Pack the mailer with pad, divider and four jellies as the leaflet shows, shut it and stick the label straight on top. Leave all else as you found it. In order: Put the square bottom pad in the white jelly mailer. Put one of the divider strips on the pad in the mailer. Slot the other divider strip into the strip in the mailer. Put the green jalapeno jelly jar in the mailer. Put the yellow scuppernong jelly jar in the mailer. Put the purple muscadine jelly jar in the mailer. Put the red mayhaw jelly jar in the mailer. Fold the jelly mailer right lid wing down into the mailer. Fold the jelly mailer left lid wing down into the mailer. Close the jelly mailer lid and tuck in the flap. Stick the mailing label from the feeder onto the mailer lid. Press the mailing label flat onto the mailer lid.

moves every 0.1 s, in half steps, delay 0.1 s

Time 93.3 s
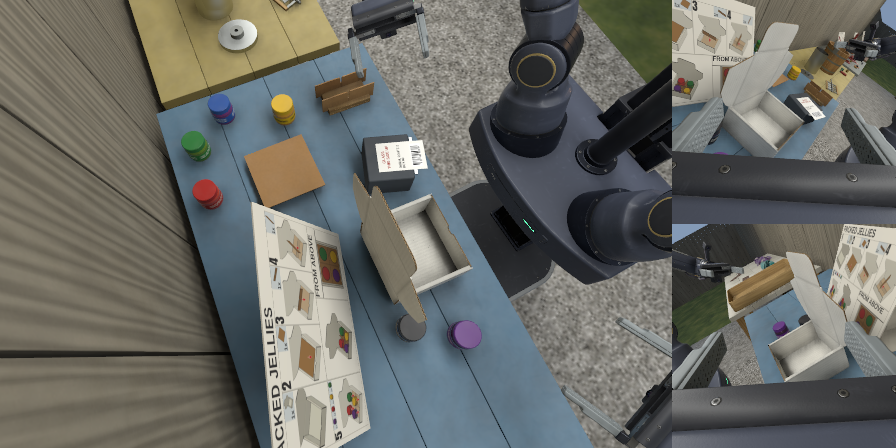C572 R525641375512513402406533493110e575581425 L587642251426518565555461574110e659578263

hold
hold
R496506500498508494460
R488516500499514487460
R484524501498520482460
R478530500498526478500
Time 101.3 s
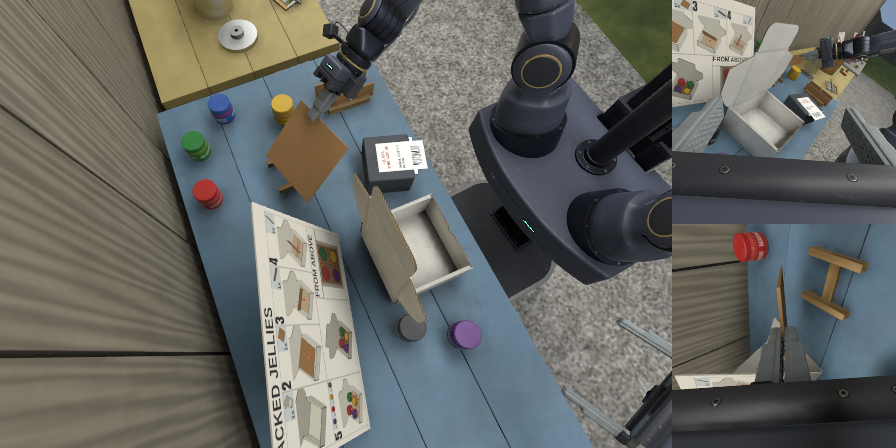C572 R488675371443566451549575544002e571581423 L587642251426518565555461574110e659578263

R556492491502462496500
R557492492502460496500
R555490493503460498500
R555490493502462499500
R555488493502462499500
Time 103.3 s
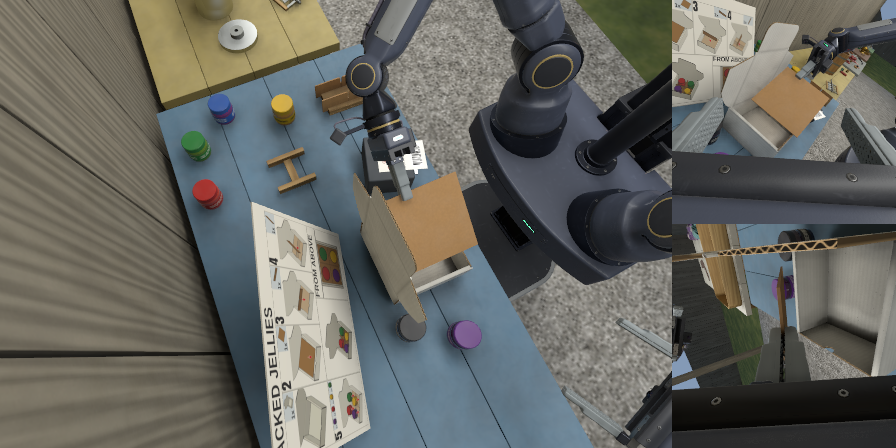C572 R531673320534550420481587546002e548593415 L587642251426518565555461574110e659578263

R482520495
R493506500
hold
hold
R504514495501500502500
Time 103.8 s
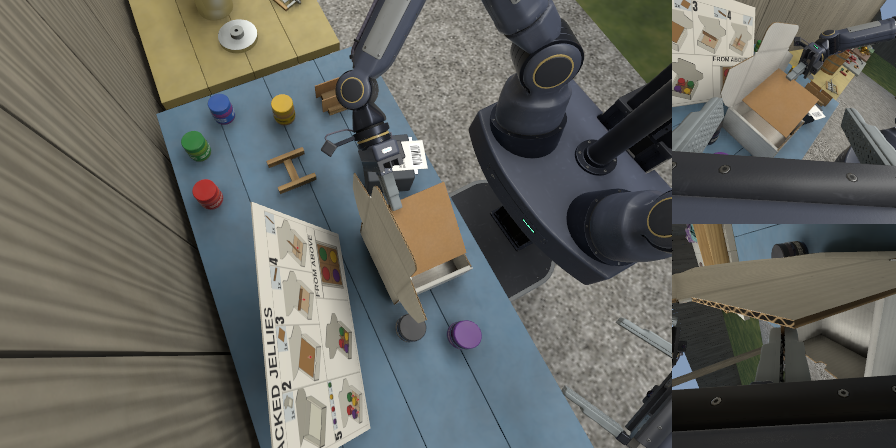C572 R529676319533550420481586546002e545595414 L587642251426518565555461574110e659578263

R507534488503500505500
R508552483506502506500
R508562483510502505500
R507564486510500505500
R507556488508500505500e470530483
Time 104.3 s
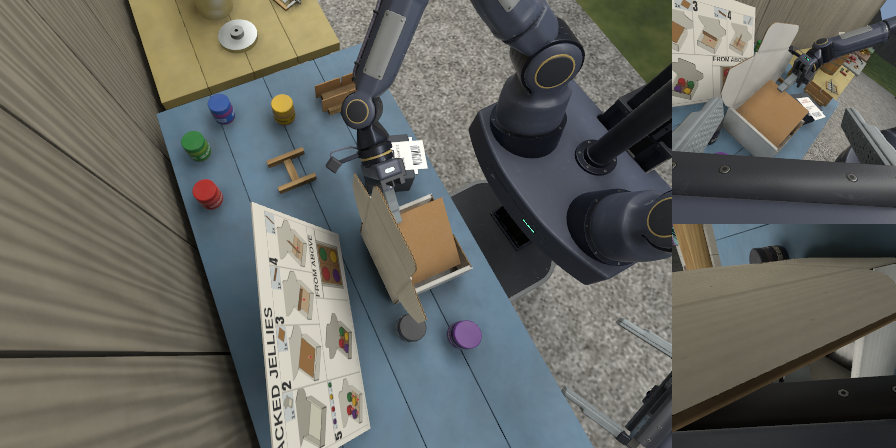C572 R530690315530557423478582552002e539601409 L587642251426518565555461574110e659578263

R506542491507500503500e478524488
R506526494506500501500
R503510498
hold
R501500502
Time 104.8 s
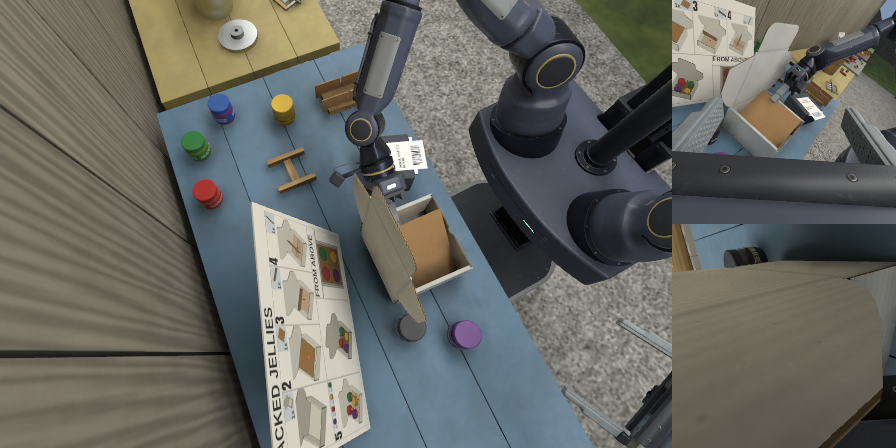C572 R531697313530560425477580555002e535605406 L587642251426518565555461574110e659578263

hold
R501498502500500500530
hold
hold
hold
hold
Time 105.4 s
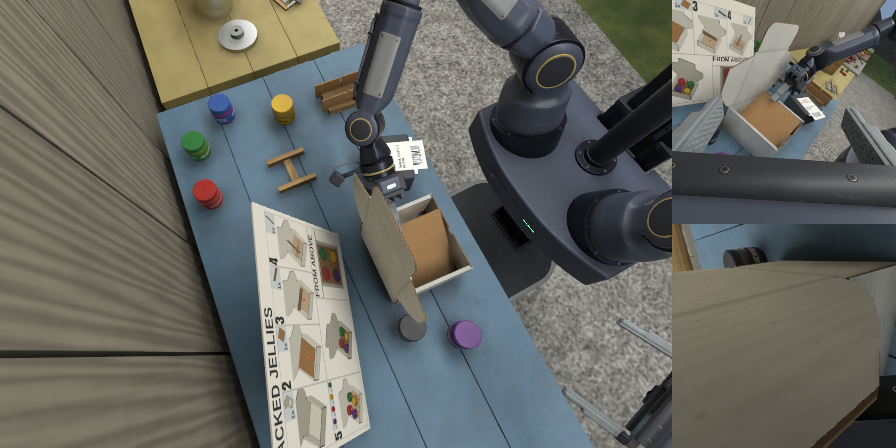C572 R531697313530560426477580555023e536604406 L587642251426518565555461574110e659578263

hold
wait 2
R503500501501500502500
R502502499508500505500
R503506501516500506500
R503510501525500510500
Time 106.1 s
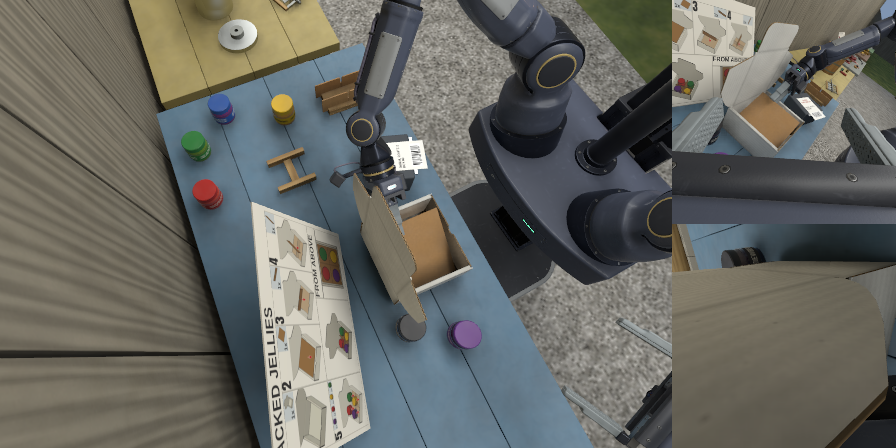C572 R531697313528563428475577558032e537602403 L587642251426518565555461574110e659578263

R503512501533500510500
R504510502534500512500e540450418
R500510504535498513500e548450412
R498510508533500514500e551460413
R496510512532500513500e552468417
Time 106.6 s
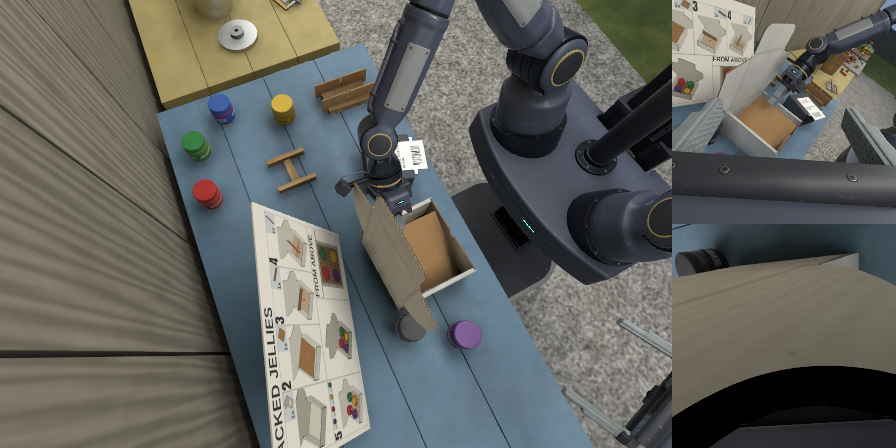C572 R531700313521584449468555577030e547590383 L587642251426518565555461574110e659578263

R497512514529498512500e551476420
R499510513525498513500e547482429
R498492515e541480457
R497472521e538476485
R494452532e544470505
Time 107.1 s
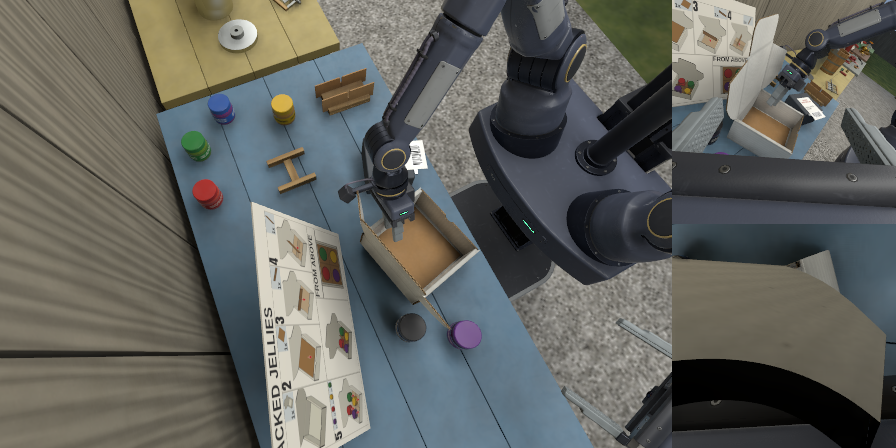C572 R530699316515592463466540585031e558584372 L587642251426517565555461574110e659578263

R495442544503498505500e554466518
R499454565497500514500e556462535
R506480587493502519500e546468556
R507494600490504521500e533476581
R508498602490502521500
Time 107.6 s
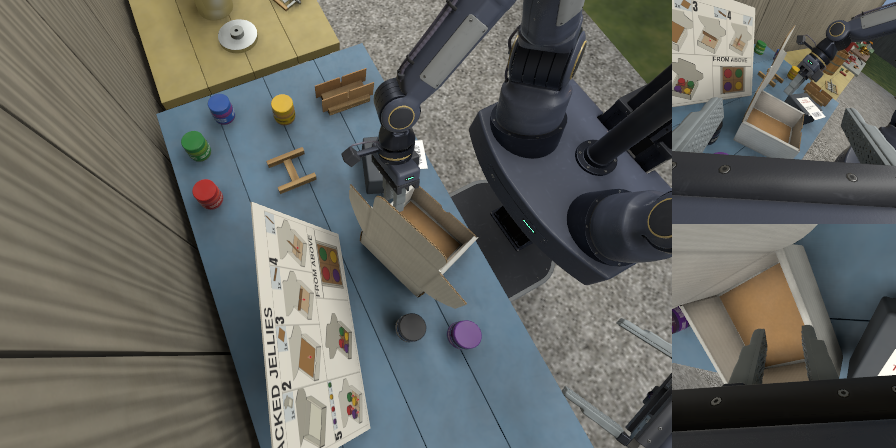C572 R530689332504592460462538584032e571575386 L587642251426517565555461574110e659578263

R509498603490502521500
R511500607488504522500
R509500606488504522500
R505498604491504523500
R497500606495506525500
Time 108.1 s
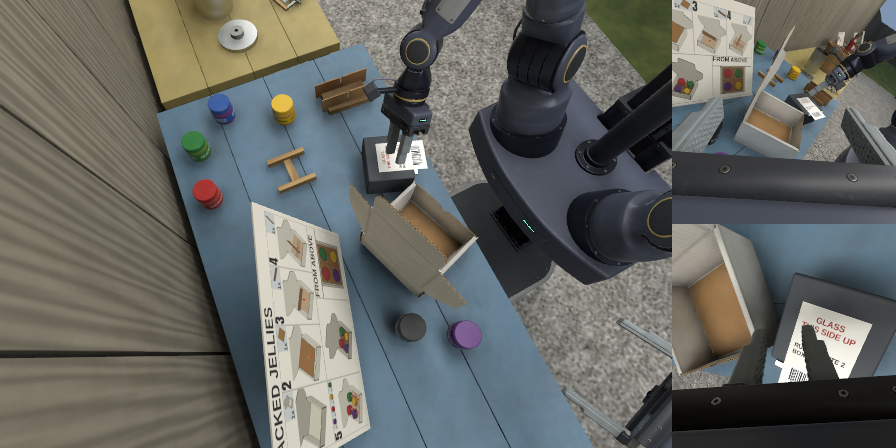C572 R532689360485585450457539581032e581574411 L587642251426518565555461574110e659578263

R487500606498506527500
R472502605504506528500
R460502601508508528500
R448502597511510529500
R442504594517512530500
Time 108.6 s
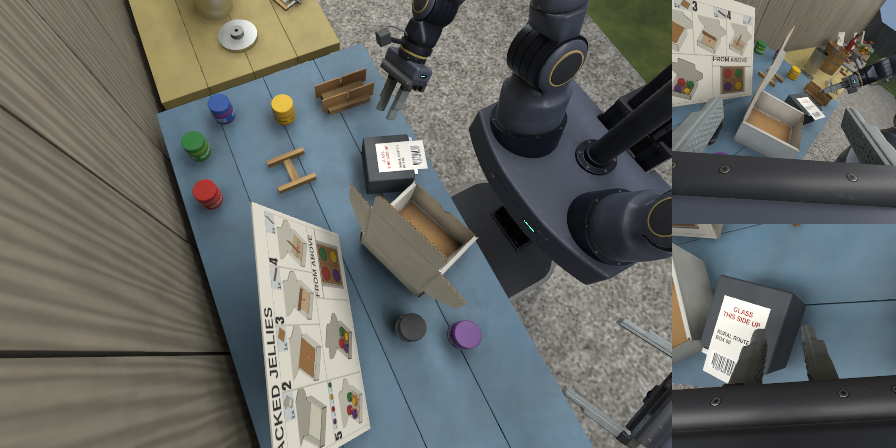C572 R525689388460579454455527585032e585574415 L587642251426518565555461574110e659578263

R434504594519514530500
R433506588518512529500
R440522569515510524500
R445540552512508519500
R462546526508506512500
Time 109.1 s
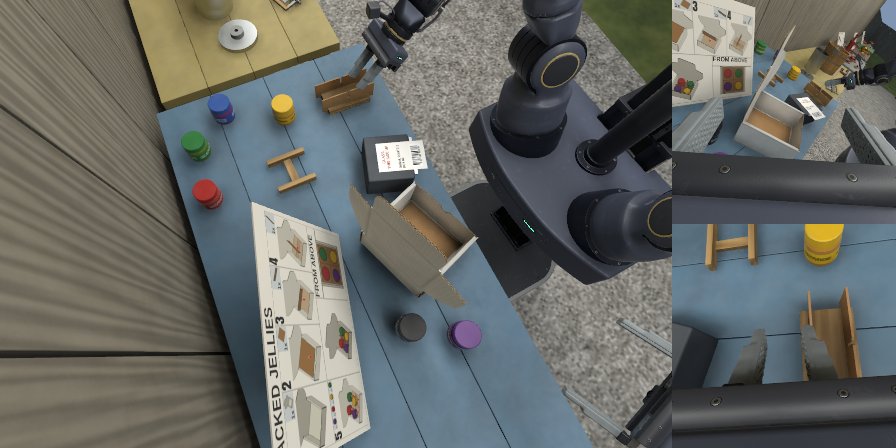C572 R508693410437572470461503592032e568579413 L587642251426518565555461574110e659578263

R481538507
R494520499
hold
hold
hold
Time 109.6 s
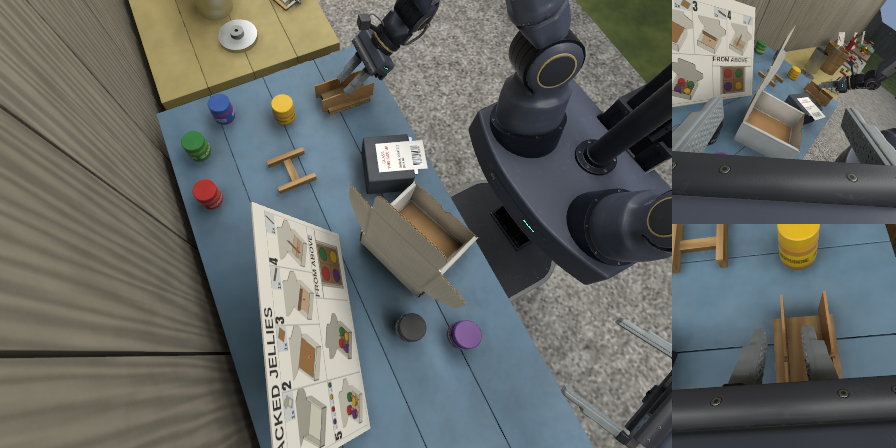C572 R504700412434570473462500593032e560584412 L587642251426518565555461574110e659578263

hold
hold
L491504508496492498460
L478510514493486493460
L468514520488480489460
L461518525486474485460
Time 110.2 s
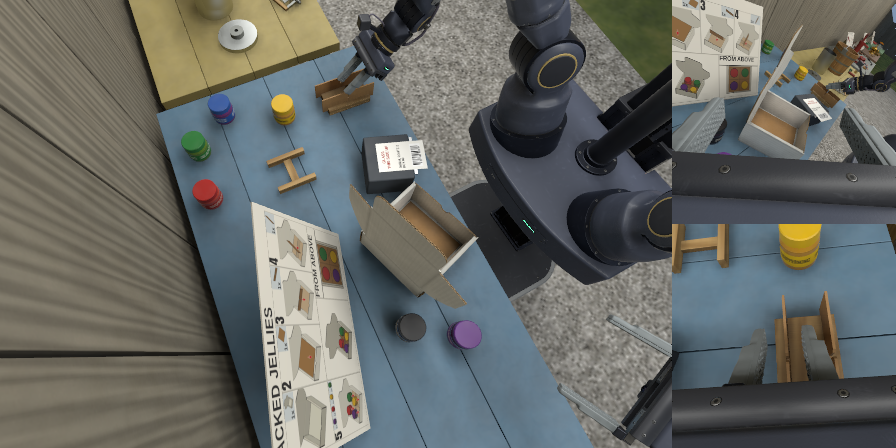C572 R504700412434571473462500593032e560584412 L583644253422523559548462579093e660576268

L458518527485470484460
L460518526485470484460
L460518526485470484467
L461518525486472485500
L462522526485470484500
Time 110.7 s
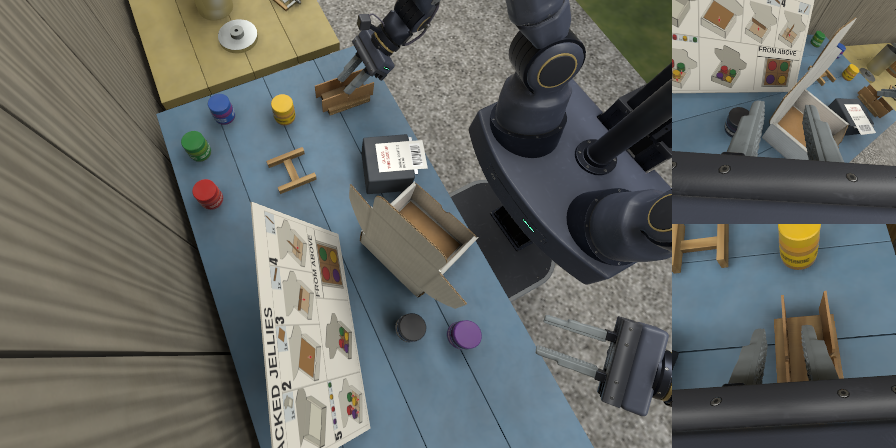C572 R504700412434571473462500593032e560584412 L571649260415541532520469593024e665572281

L467524530486470483500
L472526534488470481500
L475528535490470480500
L482524531492474484500
L489524528495478484500
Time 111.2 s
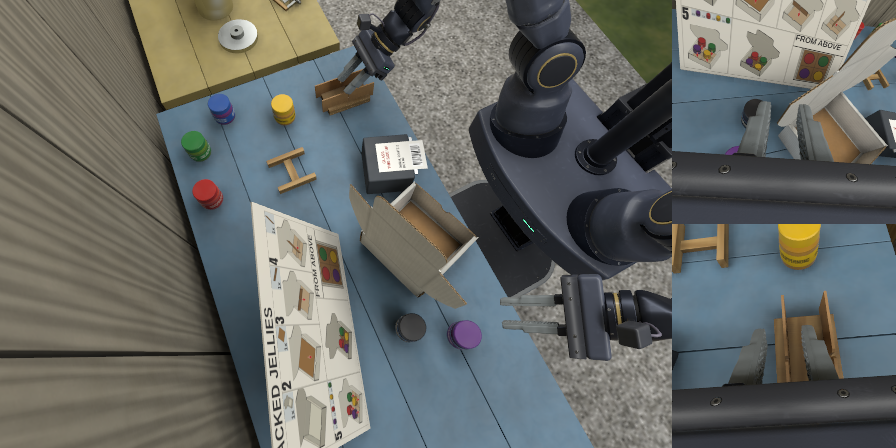C572 R504700412434571473462500593032e560584412 L563656269418557504490478597024e668572284

L493526530495480484500
L492530536496478483500
L494536542497474481500
L498540549499472479500e428508444
L503542553500470478500e407510451
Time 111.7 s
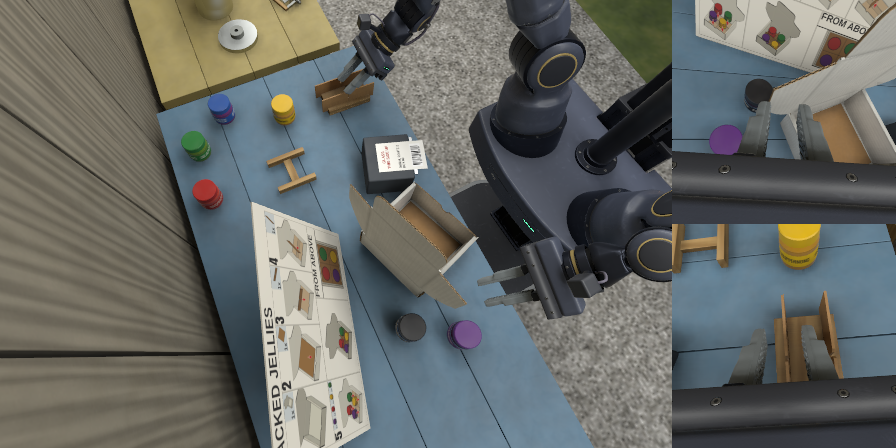C572 R504700412434571473462500593032e560583412 L560665279430570485466485593024e658574272

L506544553499470477500e390514461
L507544552499472477500e383520473
L508546557502472477500
L508548554500474478500
L505560542500478481500
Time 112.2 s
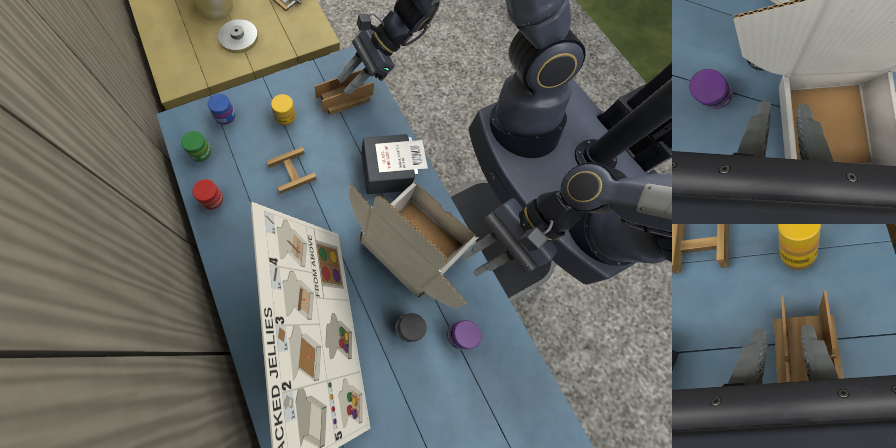C572 R504700412434571473462500593032e560584412 L561677294453583470440494580024e626579267

L501572528500482486500
L498564511
L497544499502498499500
L501522497
hold
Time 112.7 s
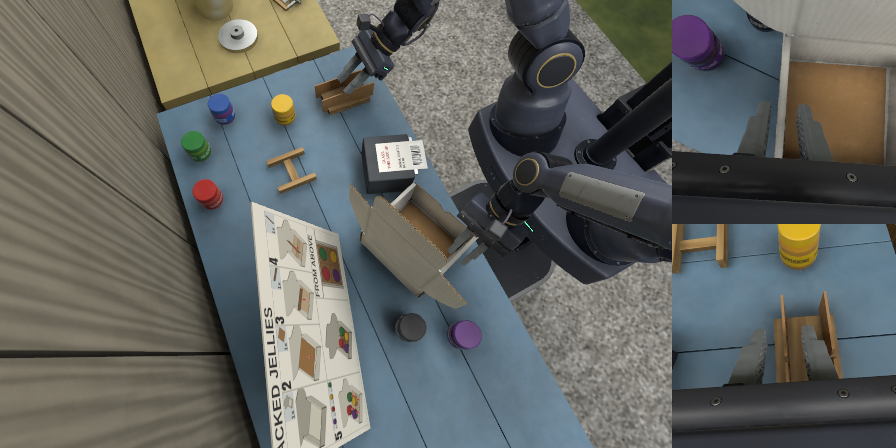C572 R504700412434571473462500593032e560583412 L561692298464587466432500573024e608587269

L502500499500500500500
hold
L502502499
L500514496
L496530493
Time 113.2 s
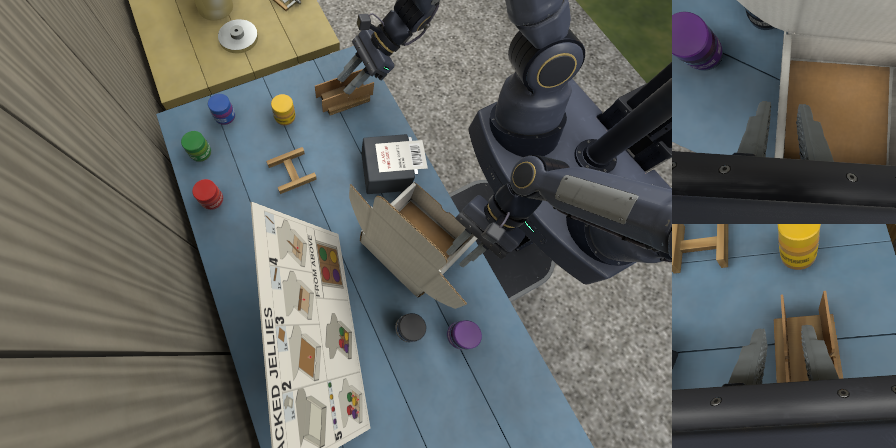C572 R504700412434571473462500593032e560584412 L560693298464587466431500573024e607588269

L494538490
L494538490
L496534490
L498526494
L501512497
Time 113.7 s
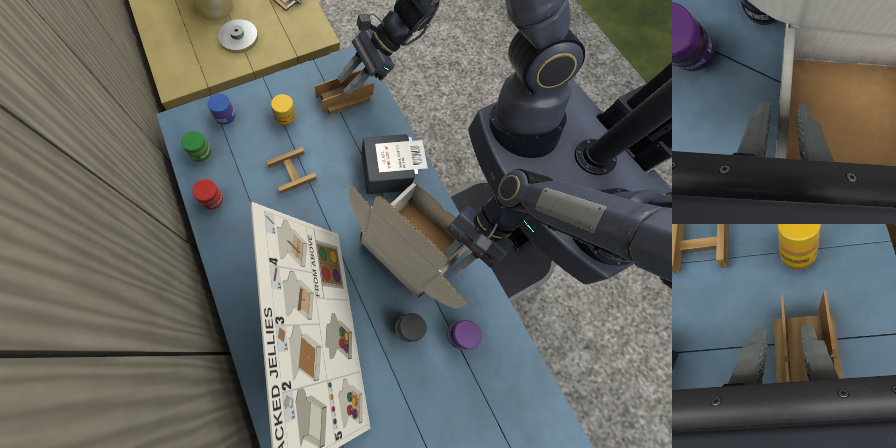C572 R504700412434571473462500593032e560583412 L558703296464587466431500573024e599594269

L502504499
hold
hold
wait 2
L502496499
L503496498
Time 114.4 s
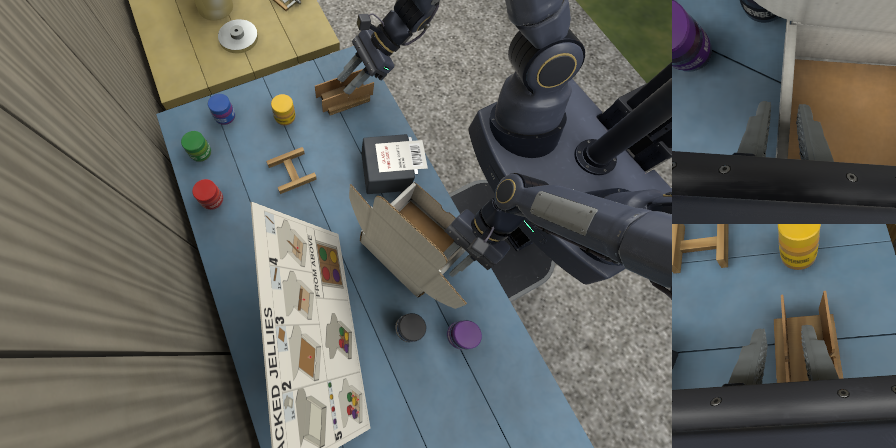C572 R504700412434571473462500593032e560583412 L558704296464587466432500573024e599594269

hold
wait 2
L503498501500500500476
hold
hold
L502500499
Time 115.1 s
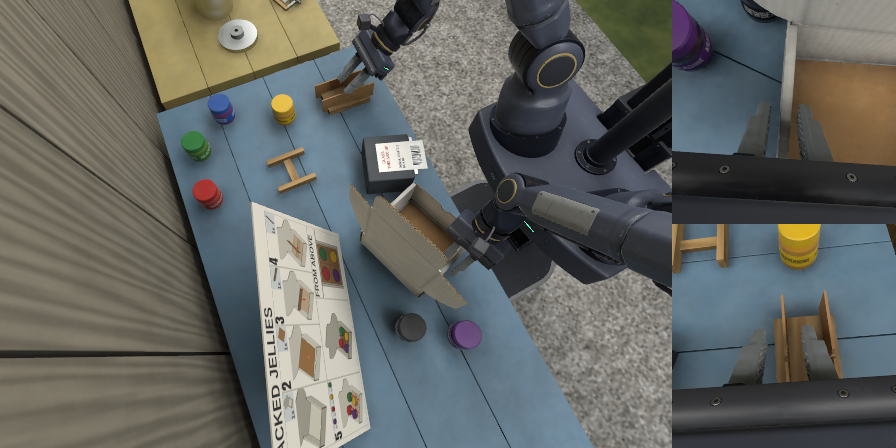C572 R504700412434571473462500593032e560583412 L558704296464587466432500573013e599594269

hold
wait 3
L501500497500502500500
L497500495500506500500
L491500489500510500500
L486500483500516500500e513504475
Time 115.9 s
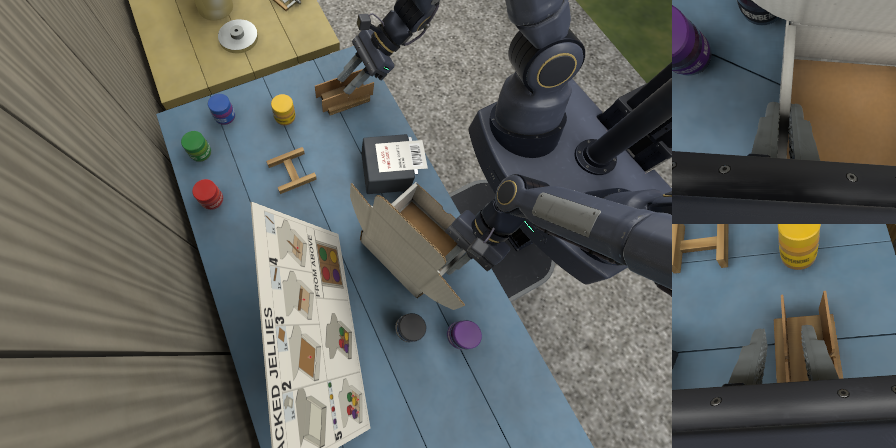C572 R504700412434571473462500593032e560584412 L557704295462587467435500576008e600594267

L482500479500522500500
L477500475500528500500
L476500473500528500500
L479500475500526500500
L483500480500522500500
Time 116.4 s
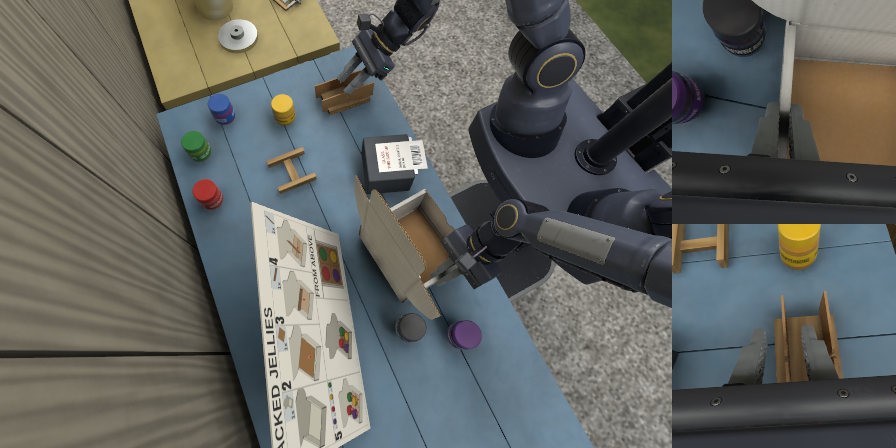C572 R504700412434571473462500593032e560584412 L551704288455587477455500589008e606594260

L487500487500514500500
L492500491500508500500
L500500496500504500500
hold
hold
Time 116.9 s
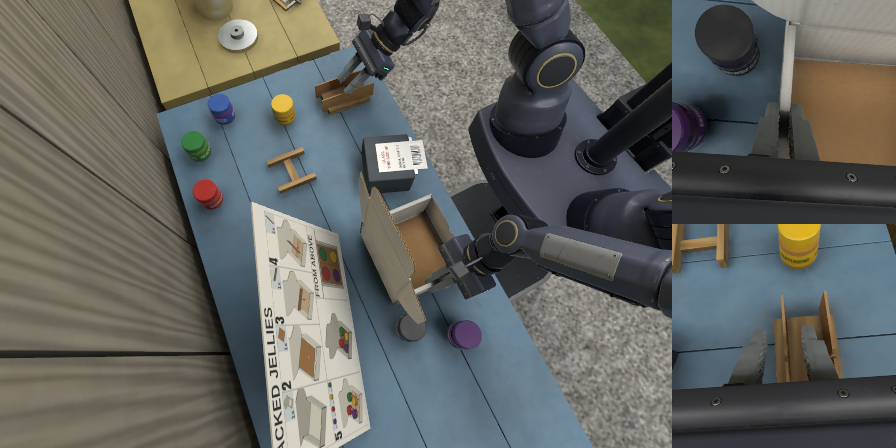C572 R504700412434571473462500593032e560584412 L549704286454587481462500592008e608593258

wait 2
R493512497500500500494 L503498501500500500515
R486528493
R482536490501498502500 L500500500
R483534492501498502500 L500496500
R487530494 L506482501
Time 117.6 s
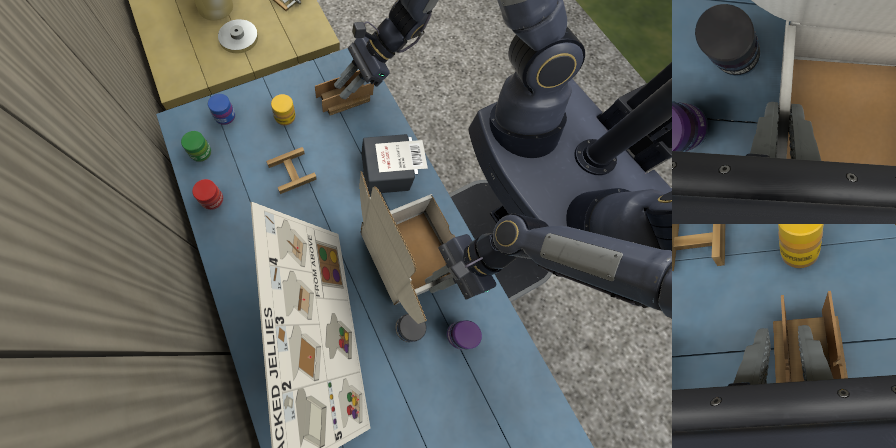C572 R500706411434570473461500592026e550590411 L549704286454587481462500592023e608593258

R490522495 L508464502
R495510496 L513446501501504502500
L517438496500508504500
L516452485501518509500
L514472474500526512500
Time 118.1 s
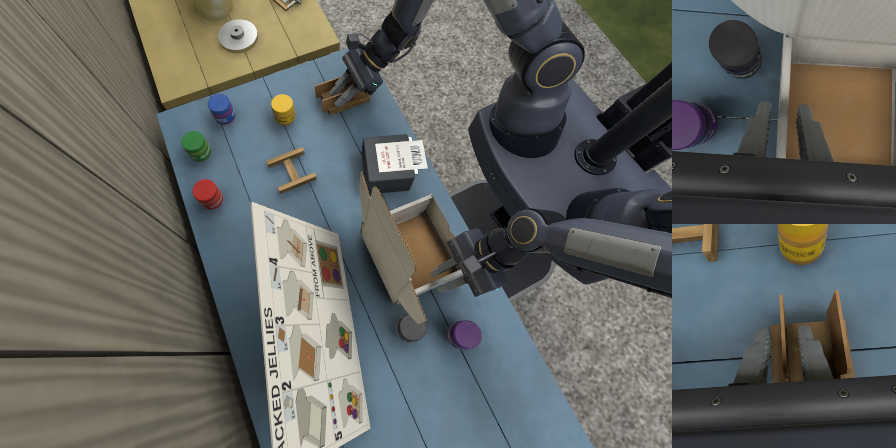C572 R498710410434570473461500592026e547593410 L551692286451585483466499594023e623584260

L514482467501530513500
L514482467501534516500
R503498501 L516482469502534518500
L516482469504534517500
L517482470502534515500
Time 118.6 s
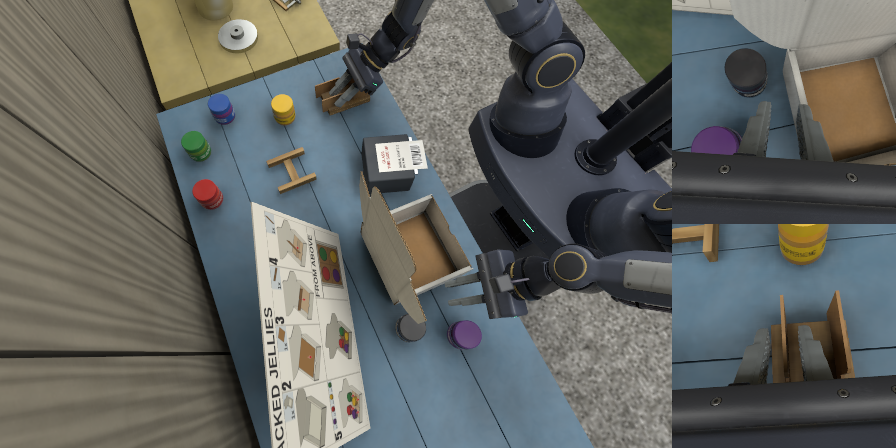C572 R498710410434570473461500592026e547593410 L555687278437578501496495600023e641582255

L517482470501534516500
L518482469501534516500
L519482467502534518500
L518482465502534518500
L519482467502532515500
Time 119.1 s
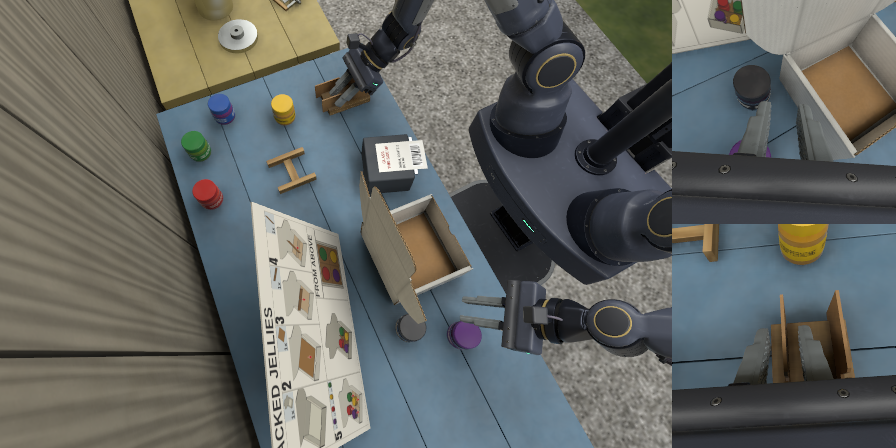C572 R498710410434570473461500592026e547593410 L559682270430567524529496596023e659591245

L518482472502530515500
L516484473502530515500
L515488479500524512500
L510492486500516507500
L506494494
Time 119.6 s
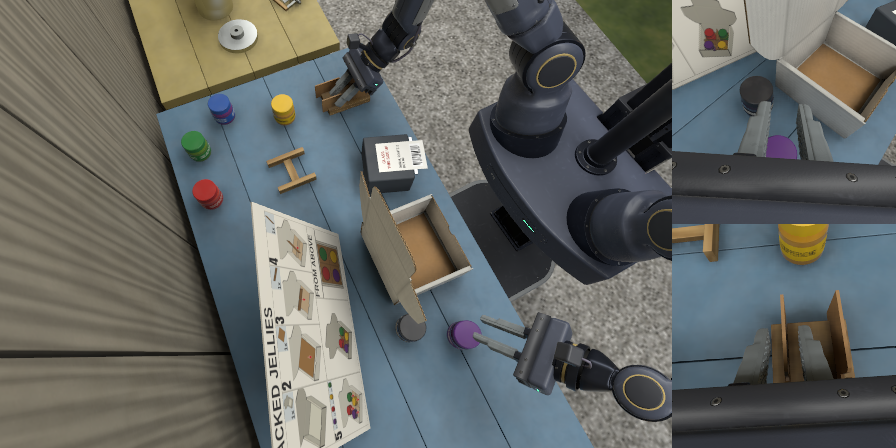C572 R498710410434570473461500592026e547593410 L563678262431559543553500585023e666597240

L502498499501502502500
hold
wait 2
L503498501
R503500501500500500474
hold
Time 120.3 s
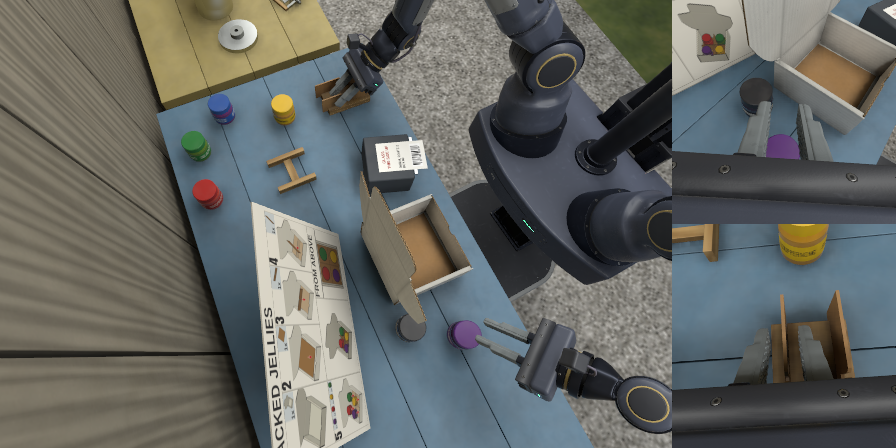C572 R498710410434570473461500592026e547593410 L563678262431558545555500584023e667597240

hold
R500498500
hold
hold
hold
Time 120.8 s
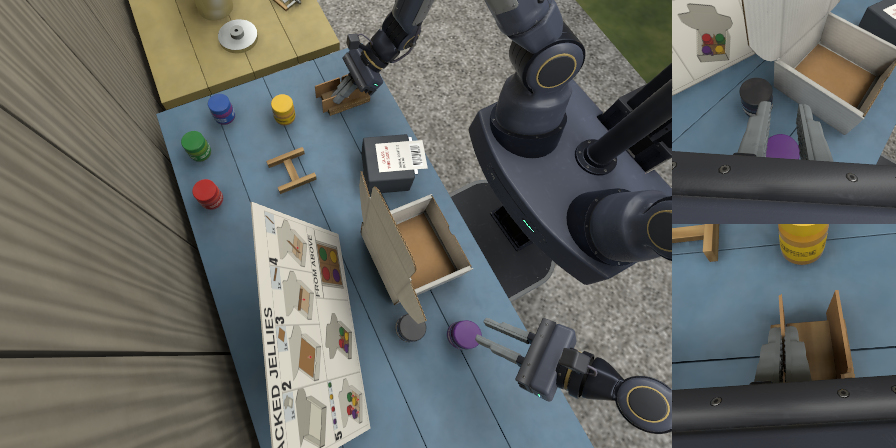C572 R498710410435571473461500592002e547593410 L563678262431558545555500584023e667597240

hold
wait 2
R501488502
R501470502
R503446498
R504422495500498500500
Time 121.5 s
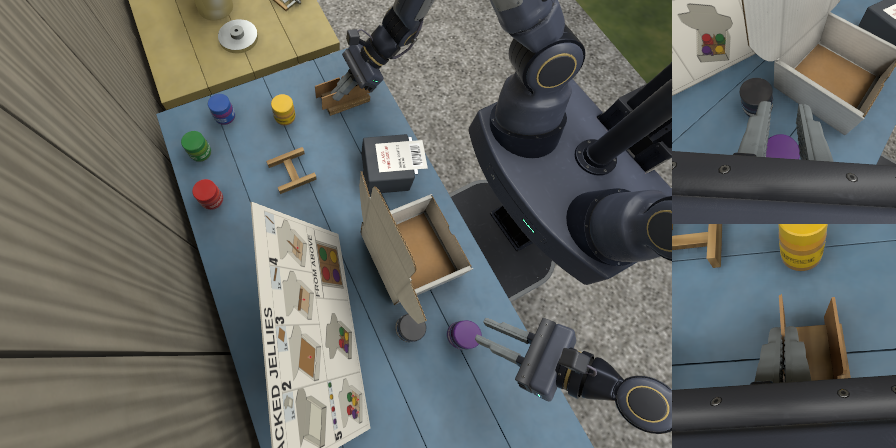C572 R498704410434570473461500592002e553588410 L563678262431558545555500584023e667597240

R509416473500490500500
R516434440498480501500
R520456409497470499500
R522474398497466499500
R527480390497464499500
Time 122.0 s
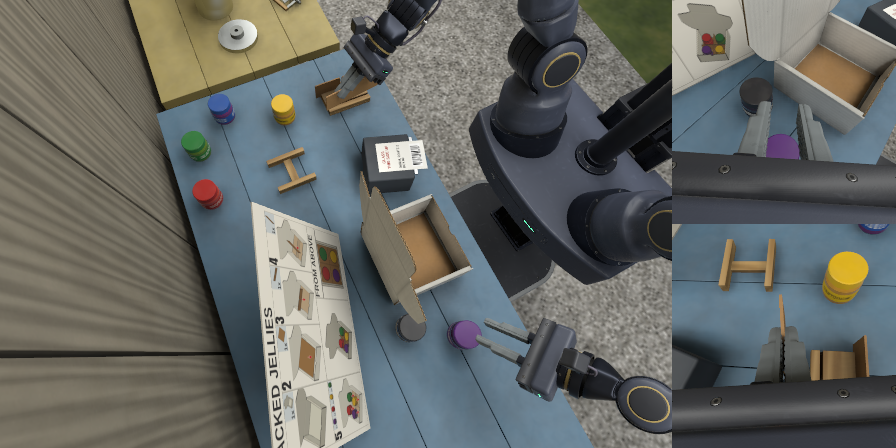C572 R502689392441570459443501582002e571577411 L563678262431558545555500584023e666597240

R530484391497464499500
R529484389497462502500
R530486391497462502500
R532486394497462499500
R535488399497462499500
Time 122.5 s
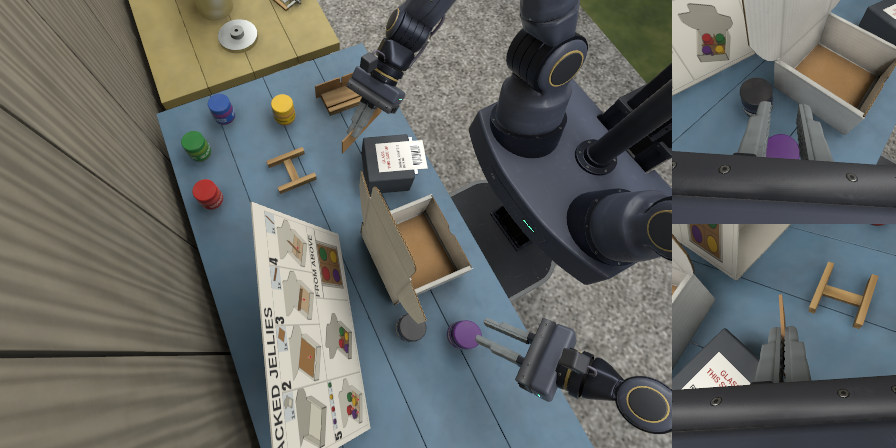C572 R510685362459569441419502558002e571576408 L563678262431558545554500584023e666597240

R536490401498462501500
R538492407498462501500
R540494410498462501500
R544498413500462500500
R544500417500464500500
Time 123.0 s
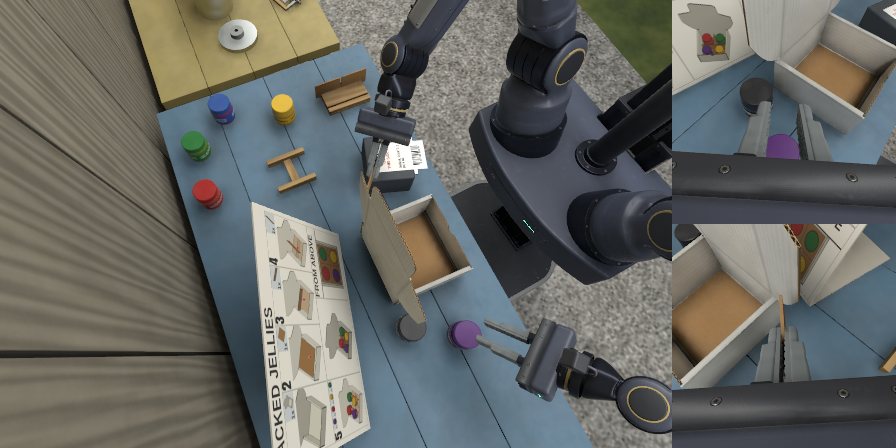C572 R520684336482569430403501526002e566577401 L563678262431558545554500584023e667597240

R546502420500464500500
R548502427501464502500
R550504430501462502500e482508450
R551506432501462502500
R550508430501462502500
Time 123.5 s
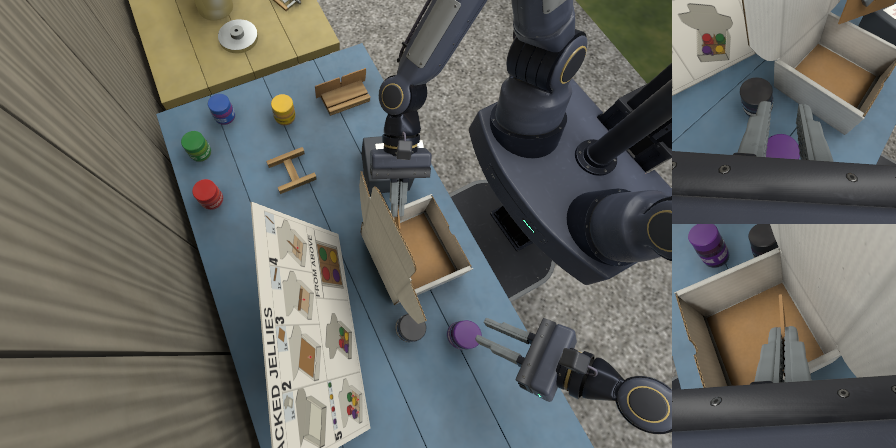C572 R533685315507570429400500491002e561580388 L563678262431558545554500584023e667597240

R548508434501464502500
R549506435502466499500
R540504448502472499500
R528502466501480502500
R517502482498488501500
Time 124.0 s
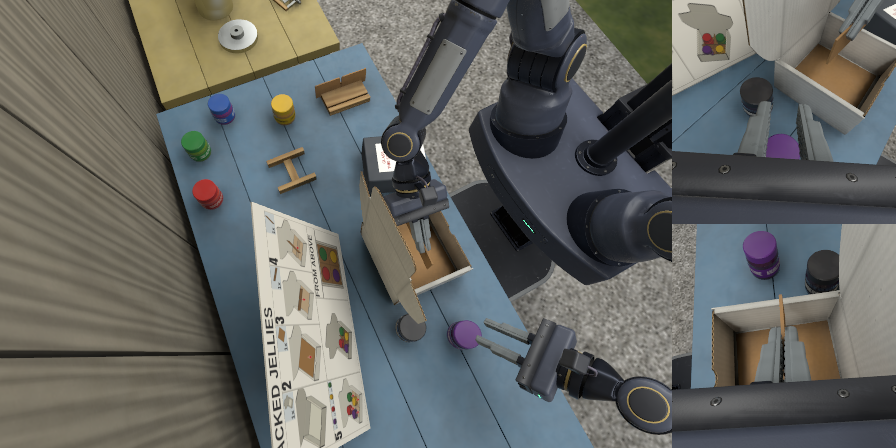C572 R544687300526571435407500463002e558583376 L563678262431558545554500584023e667597240

R507500493
hold
R499498503500500500500
hold
hold
R502518503
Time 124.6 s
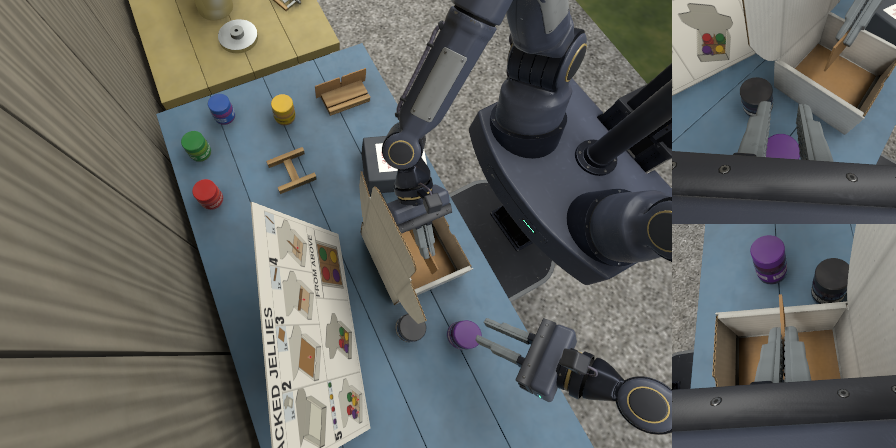C572 R545687299528571435408500461002e558583375 L563678262431557545555500584023e667597240

R502542503501500502500
R501564502
R501572502
R500572504
R500560504
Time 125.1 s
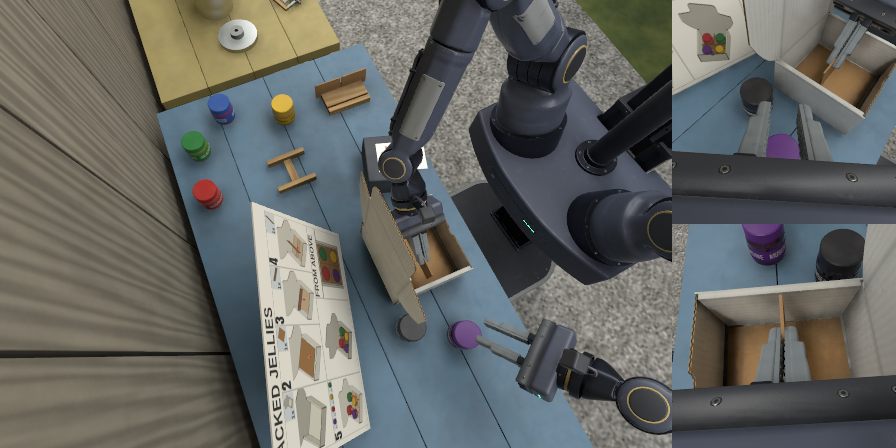C572 R545704299527571435408500461002e547593370 L563678262431558545554500584023e667597240

R502544503
R501528502
R499514503
R499504503
hold
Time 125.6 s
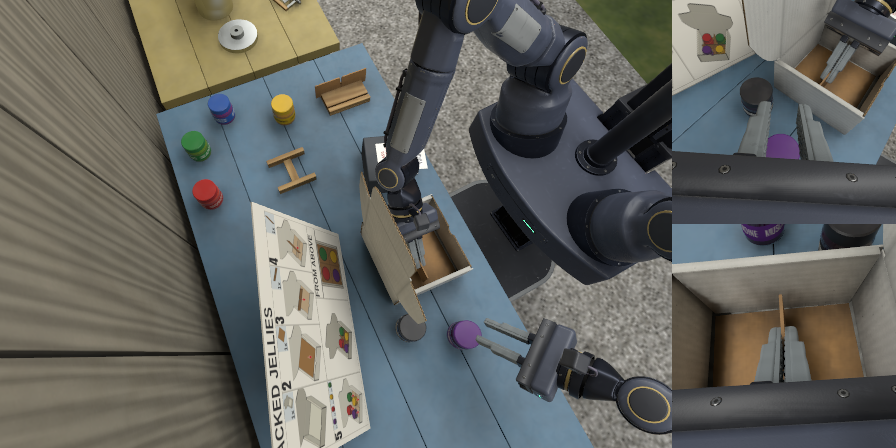C572 R545710299527571435408500461002e542599369 L564678262431557545555500584023e667597240

hold
R501500502500500500500
hold
hold
hold
R501498502
hold
hold
hold
R501498502500500500524
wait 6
